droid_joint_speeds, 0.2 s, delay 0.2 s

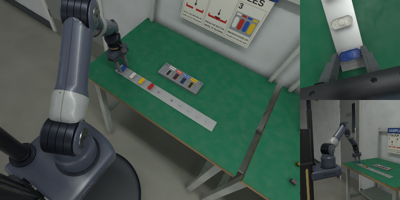R joints -27 58 71 -18 60 -53, 537 179 30, 0 -30 -95, -100 -1 0, 44. Torso joints 506. Base. Camera -13 -318 849, 48 27 -84, 57 -82 7

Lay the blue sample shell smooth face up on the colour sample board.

[0.41, -0.11, 0.31, 1.33, -0.48, -1.32, 0.63, 0.000, 0.000, 0.000, 0.00]
